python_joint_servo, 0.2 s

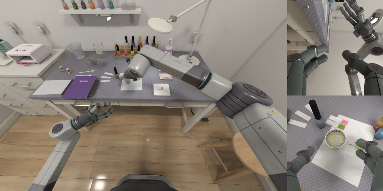R joints 97 13 -76 78 -128 61 -54, 745 118 834, 60 35 -72, 51 -86 0, 82, tips 0 -50 146, 12 49 146, -12 49 146. L joints -4 26 5 112 -60 50 -93, 539 207 790, 58 -82 4, -2 3 100, 28, tips 0 23 145, 12 -23 146, -12 -22 146. Torso joints 107. Camera 264 4 1243, 62 2 -78, 3 -100 -1
right.servo_j([1.693, 0.234, -1.318, 1.355, -2.241, 1.072, -0.951])
right.gripper.move(0.082)
right.move_thumb(0.000, -0.050, 0.146)
right.move_index(0.012, 0.049, 0.146)
right.move_middle(-0.012, 0.049, 0.146)
left.servo_j([-0.072, 0.461, 0.091, 1.951, -1.043, 0.867, -1.628])
left.gripper.move(0.028)
left.move_thumb(0.000, 0.023, 0.145)
left.move_index(0.012, -0.023, 0.146)
left.move_middle(-0.012, -0.022, 0.146)
torso.move(0.107)

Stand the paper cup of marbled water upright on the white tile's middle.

right.servo_j([1.680, 0.215, -1.325, 1.316, -2.249, 1.047, -0.963])
right.gripper.move(0.072)
right.move_thumb(0.000, -0.045, 0.146)
right.move_index(0.012, 0.044, 0.147)
right.move_middle(-0.012, 0.043, 0.146)
left.move_middle(-0.012, -0.023, 0.146)
